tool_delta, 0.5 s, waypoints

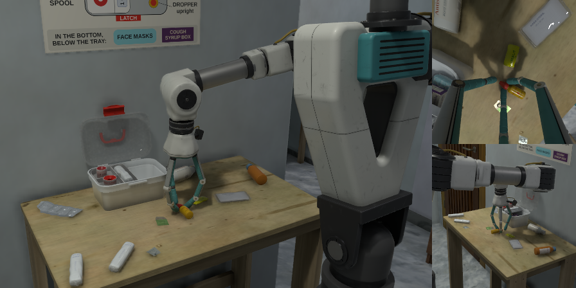R -78 543 1016, -2 100 3, 50 3 -86, 23, tips 0 -26 200, 13 6 200, -13 6 200. Base. Camera 558, 1 35 94, 100 -3 0

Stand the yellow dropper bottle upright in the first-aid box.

R487516473545492466485t500500500i496500499m505499499 B500500500
